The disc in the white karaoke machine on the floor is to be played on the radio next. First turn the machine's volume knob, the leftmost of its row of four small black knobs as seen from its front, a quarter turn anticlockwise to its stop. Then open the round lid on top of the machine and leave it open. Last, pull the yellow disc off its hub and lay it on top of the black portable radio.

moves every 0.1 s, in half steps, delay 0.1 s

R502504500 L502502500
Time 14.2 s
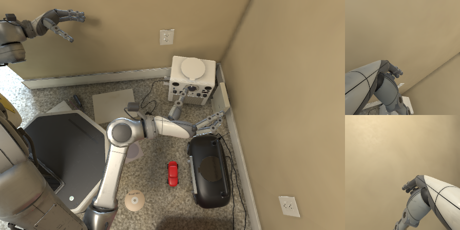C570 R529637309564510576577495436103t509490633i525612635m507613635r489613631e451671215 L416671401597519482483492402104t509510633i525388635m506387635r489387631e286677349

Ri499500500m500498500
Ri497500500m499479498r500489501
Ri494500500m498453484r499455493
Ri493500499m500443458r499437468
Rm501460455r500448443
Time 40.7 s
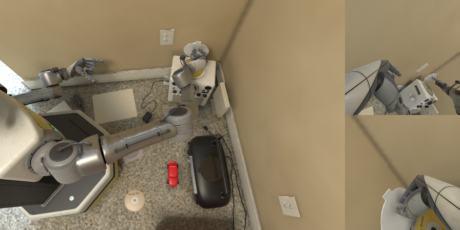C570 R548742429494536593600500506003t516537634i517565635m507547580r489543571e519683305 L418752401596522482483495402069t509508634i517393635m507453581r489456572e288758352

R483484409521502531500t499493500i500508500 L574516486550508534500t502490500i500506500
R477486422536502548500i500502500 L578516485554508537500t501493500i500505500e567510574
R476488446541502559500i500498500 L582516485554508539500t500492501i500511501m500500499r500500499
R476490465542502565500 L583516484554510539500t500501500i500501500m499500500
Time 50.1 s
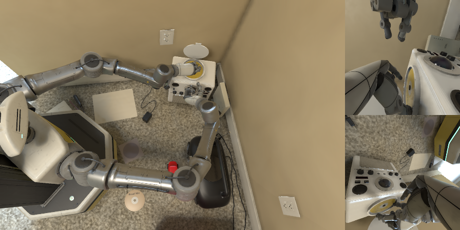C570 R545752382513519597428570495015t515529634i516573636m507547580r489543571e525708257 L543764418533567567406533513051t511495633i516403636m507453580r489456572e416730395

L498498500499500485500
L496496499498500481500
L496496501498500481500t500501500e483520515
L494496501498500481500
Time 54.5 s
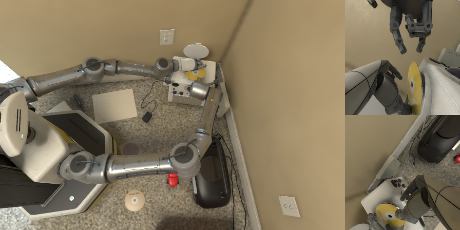C570 R552755390499545589527586457013t515530634i517572636m507547580r489543571e523693276 L551762419555568549418553519049t512493634i516403636m507453580r489456572e416736392

L500502498
hold
R498500498 Lt499503501
hold
hold
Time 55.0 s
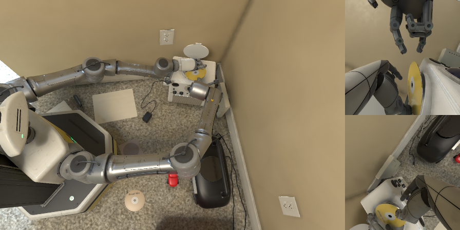C570 R552755390499545589527586457013t515530634i517572636m507547580r489543571e523692276 L551761419555568548418554519049t511493634i516403636m507453580r489456572e417736392

R500500500
Lt499504499
hold
R497506507
R490516518503500505500
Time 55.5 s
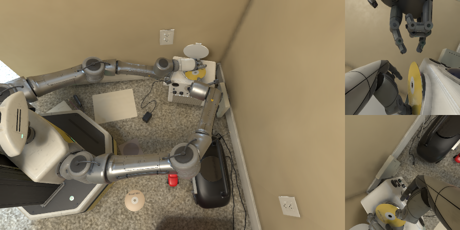C570 R552755390499545589526586457013t515530634i517572636m507547580r489543571e523693277 L551761419555568548418554519049t511493634i516403636m507453580r489456572e417736392

R488522528 Lt499504500
R492520533503500505500e500510531 Lt499505500
R494514531
R497512526
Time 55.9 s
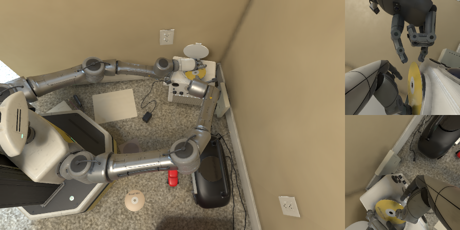C570 R550759396498543590523588458013t515530634i517572636m507547580r489543571e523695283 L551761419555568548418554519050t511494634i516403636m507453580r489456572e417736392

R499508518
Lt499505499
hold
Lt499506499
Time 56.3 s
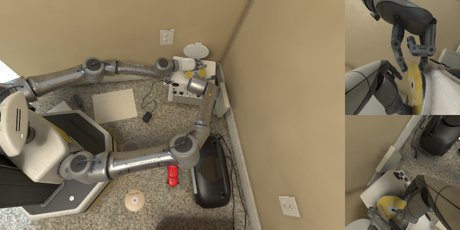C570 R549760400498543590523588458013t515530634i517572636m507547580r489543571e523696285 L551761419555568548418554519050t511494634i516403636m507453580r489456572e417736392

hold
Rt501503500i500495500
R500504498t501505500i500493500
Rt501505500i500493500
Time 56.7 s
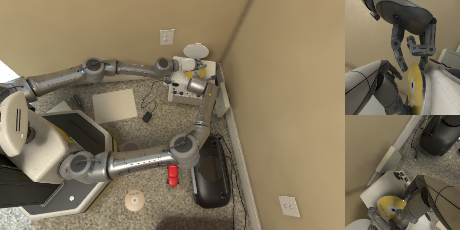C570 R549760400498543590523588458010t515532634i517569636m507547580r489543571e523696285 L551761419555568548418554519050t511494634i516403636m507453580r489456572e417736392

Rt501505500i501493499 Lt499506500
Rt501504500i501493500
Rt501504500i501494500
Rt501504500i501494500
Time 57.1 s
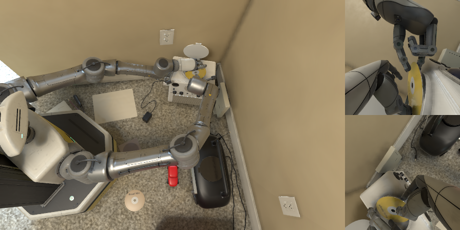C570 R550761399498543590523588458000t516538634i517561636m507547580r489543571e523696285 L551761419555568548418554519050t511494634i516403636m507453580r489456572e417736392

Rt501504500
Rt501504500i500497499
Rt501505500
Rt500504498i500494498
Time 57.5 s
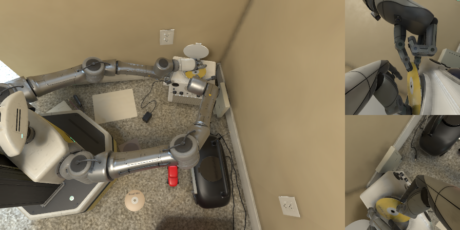C570 R550761399498543590523588458000t517541635i518556636m507547580r489543571e523696285 L551761419555568548418554519050t511494634i516403636m507453580r489456572e417736392

Rt501508497i502488496m500500497r500500497 L498498500
Rt501512495i503483494 L494486501t499506499
Rt501513495m500500496r500500497 L490468498500500502500
Rt501514495m500500497r500500497 L487452495499500506500t500498500e486430538
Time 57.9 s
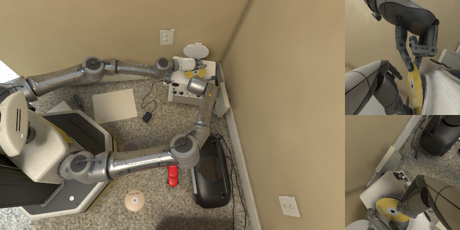C570 R550761400498543590523588458000t517542634i518554635m507547577r489543569e523696285 L551759419555568548418554518055t510500633i516403636m507453580r489456572e415732395

R501496496t501515495i502487495m500500497r500500497 L481446492501500515500t501495501e491394535
R500488488t501515495m500500497r500500497 L475442491504500523500
R501478482t501515495m500500497r500501497 L470440488502500529500
R502474478t501515495m500500497r500501497 L470440488502500529500t500499500
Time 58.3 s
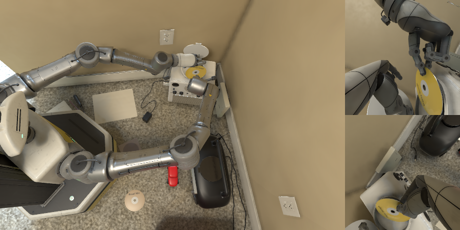C570 R550759398498543590523588458000t517541634i518553635m507547573r489543565e523695283 L546747417547573549412543520051t511495634i516403636m507453580r489456572e413706400

R502476478t501515495m500500497r500501497 L472446488503500527500
R501478482t501515495m500500497 L476452489503500525500
R501482484t501515495m500501498r500501498 L479458492502498523500e506420450
R500486488t501515495m500501498 L482466490500498518500e505448464
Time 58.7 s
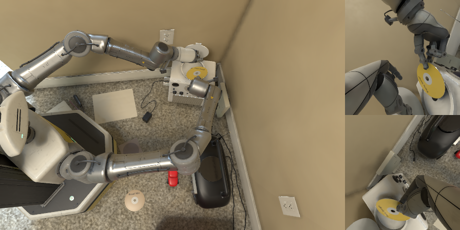C570 R550754394498543590523588458000t517542634i518553635m507547569r489545562e523692278 L540736416532579551405525521051t511495634i516403636m507453580r489456572e414684391

R502492492t501515495m500501499r500502499 L486478489501500515500
R501496496t501515495
Rt501515494 L498500498
Rt501515494i502488495
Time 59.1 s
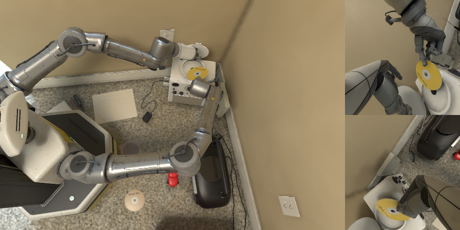C570 R550752392498543590523588458000t517542634i518553635m507548568r489547560e523692277 L537732414526582552404517521051t511495634i516403636m507453580r489456572e414679389

Rt501515495
Rt501515495
R499502494t501515495
R489500463499512504500t501515495
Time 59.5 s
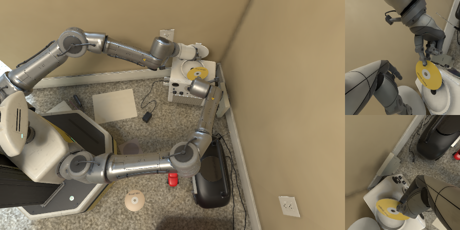C570 R550752392498543590523588458000t517542634i518554635m507548568r489547560e523692277 L537732414526582552404517521051t511495634i516403636m507453580r489456572e414679389

R480500425496528509500t501514495
R473496399496536511500t501514495
R469500386493540513500t501514495i503486495
R470500384493544515500t501514495e480472417 L500500498
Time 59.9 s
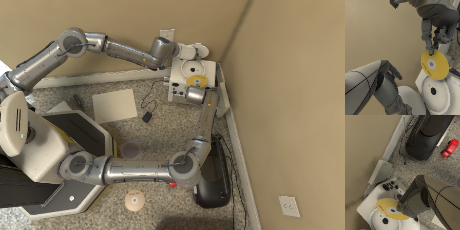C570 R547752375514545588508588453000t517542634i518555635m507548568r489547560e521686260 L537732414526582552404517521051t511495634i516403636m507453580r489456572e414680389

R470500384493544515500t501514495e477478420
R472502382493544515500t501514495e476490416
R476506383493544515500t501514495e475498418
R482510382493544515500t501514495 L498500500
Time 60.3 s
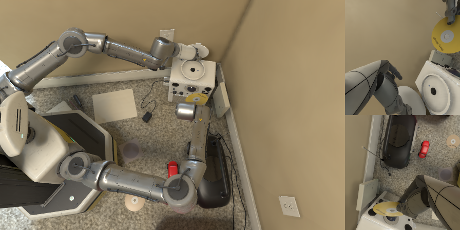C570 R541752349537552577483586451000t517542634i522554635m507548568r489547560e515683241 L537732414526582552404517521051t511495634i516403636m507453580r489456572e414680388

R488516384493544515500t502514495
R496522385493544515500
R504528387493544513500
R510534388493542513500
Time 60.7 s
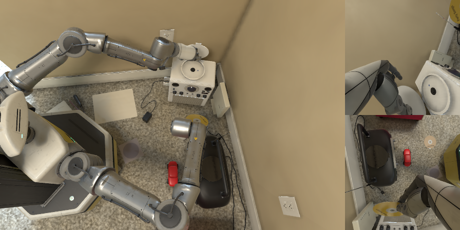C570 R540756323554559560459581458000t517542634i522554635m507548568r489547560e508686224 L537732414526582552404517521051t511495634i516403636m507453580r489456572e414680389

R517538391493542515500
R523542394493542515500
R526546397493540513500
R527544401494538511500
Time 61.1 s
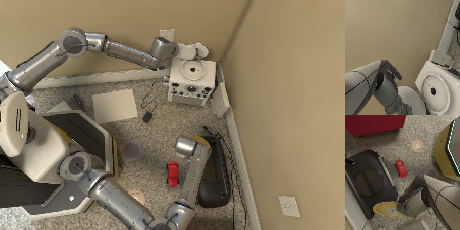C570 R545765298563568539439574470000t517542634i522554635m507548568r489547560e501690213 L537732414526582552404517521051t511495634i516403636m507453580r489456572e414680389

R526540409494534511500e479512471
R523534425494530509500t504515495e484514477
R517528442497524506500e489508486
R508516467497514504500t504515495
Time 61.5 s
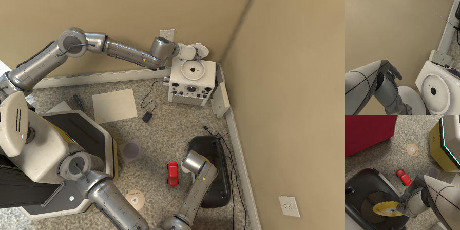C570 R550774279565573520428568484000t517542634i522554635m507548568r489547560e497692207 L537732414526582552404517521051t511495634i516403636m507453580r489456572e414680389

Rt504515495
R500500500t505515494
Rt505515494
R502502500t505513495i499488495
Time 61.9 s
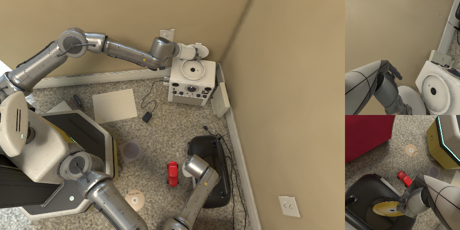C570 R551775276565574517427567487000t517543634i522554635m507548568r489547560e497692207 L537732414526582552404517521051t511495634i516403636m507453580r489456572e414680389

R513512505504504501500t505512496i498489496
R529522510508510502500t505511496i499491496
R538530512512512502500t505510497i501492497
R542534512514514503500t504509497i501494498
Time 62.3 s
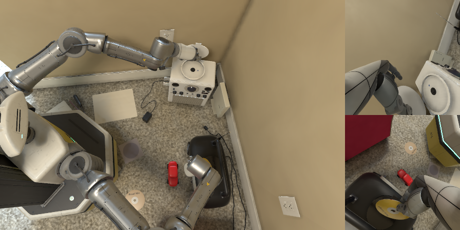C570 R555778278565574517426566493000t517541634i518553635m507548568r489547560e500691211 L537732414526582552404517521051t511495634i516403636m507453580r489456572e414680389

R545536511514516503500t504510497
R543534510514514503500t504510497i500496499
R537528509512512502500t504509497
R529524508510510500500t504509497 L500500500
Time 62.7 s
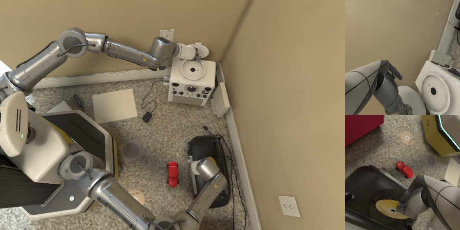C570 R565786280564575517424564507000t517542634i518554635m507548568r489547560e505691218 L537732414526582552404517521051t511495634i516403636m507453580r489456572e414680389

R515520505t504508498i501494498m500500501r500499501
R498518500t503507498i501493498
R489520496500500500500t503507498
R483524495t503507498
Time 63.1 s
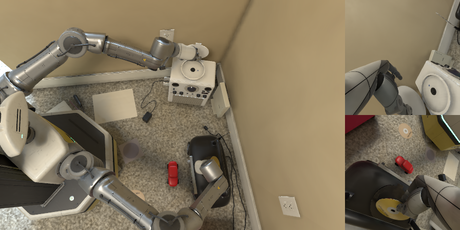C570 R567790281565574517424564512000t517542634i518555635m507548569r489546561e507692219 L537732414526582552404517521051t511495634i516403636m507453580r489456572e414680388

R480526496t503508498i501494498
R484526497t504508497
R490518498t504508497
Rt504508497
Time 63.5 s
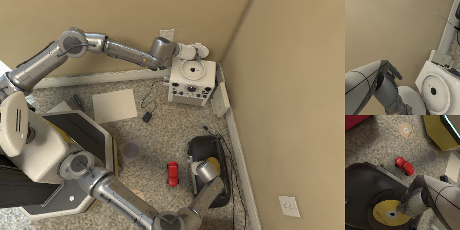C570 R564796280565574517424564512000t517541634i518555635m507548569r489546561e507692219 L537732414526582552404517521051t511495634i516403636m507453580r489456572e414680388

Rt504509497i501495498
Rt504509498
R500502500t503507498i501496499
R496510497t501503499i500499500
R493520497t500500499i500501500
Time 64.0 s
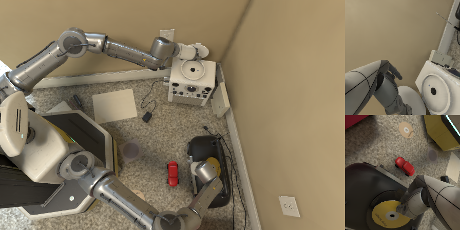C570 R563796280565574517424564512000t517540634i519554635m507548569r489546561e507692220 L537732414526582552404517521051t511495634i516403636m507453580r489456572e414680388

R492524498t500499500
R494522499i500501500
R496520499t500501500
R496518499t500500499i499504501
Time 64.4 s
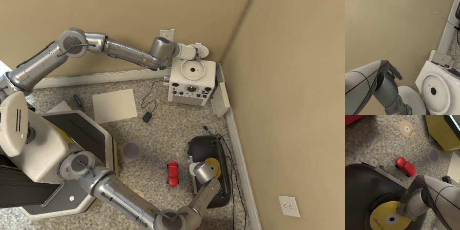C570 R562801279565574517424564512000t516536635i519555635m507548569r489546561e508693221 L537732414526582552404517521051t511495634i516403636m507453580r489456572e414680388

R496514499t499498499i498508501m500499503r500499502
R498512500t500497499i498511499m500499506r500499506
Ri499511498m500500507r500498507
Rt500499500i499508498m500500506r500499506
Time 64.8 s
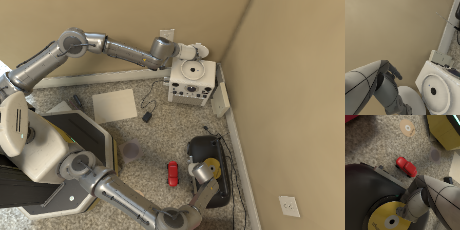C570 R561804279565574517424564512003t516534634i517559635m507547573r489545565e509693222 L537732414526582552404517521051t511495634i516403636m507453580r489456572e414680388

Rt500502501i499506500m500500502r500499504
Rm500500502
R498502500t499496500i498511501m500500502
R494502499i498514501r500500501
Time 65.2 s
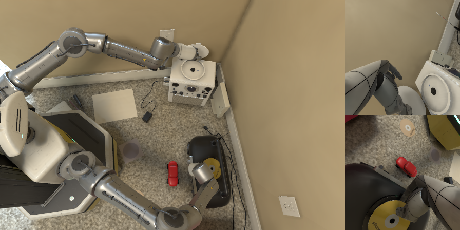C570 R561804279565574517424564512004t516535635i517563633m507547578r489543570e509693222 L537732414526582552404517521051t511495634i516403636m507453580r489456572e414680388

R489502496t500496500i498515502m500500502
R481504494t500499500i498514502
R473504493i498514503
R467494490i498514503
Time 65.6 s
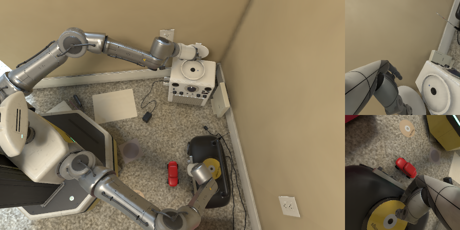C570 R558803279565574517424564512011t515530634i517567633m507548580r489543571e508693220 L537732414526582552404517521051t511495634i516403636m507453580r489456572e414680388

R463480489i498514503
R469456492i500501501
R475434493i501492500
R484420497i501491499
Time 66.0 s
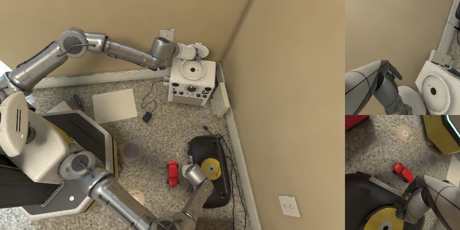C570 R551796277565574517424564512017t515530634i515579636m507547580r489543571e500691211 L537732414526582552404517521051t511495634i516403636m507453580r489456572e414680388

R490416498
R496426499i500497500
R500444500
R500470500i500499500
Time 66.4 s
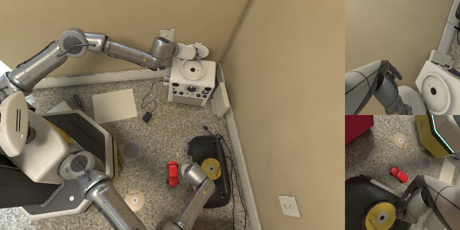C570 R549779276565574517424564512013t515530634i516571636m507547580r489543571e494690204 L537732414526582552404517521051t511495634i516403636m507453580r489456572e414680388

R500490500
hold
hold
hold
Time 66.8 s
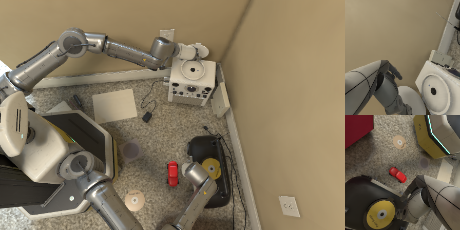C570 R549777276565574517424564512012t515530634i516570635m507547580r489543571e493690204 L537732414526582552404517521051t511495634i516403636m507453580r489456572e414680388

hold
hold
hold
hold
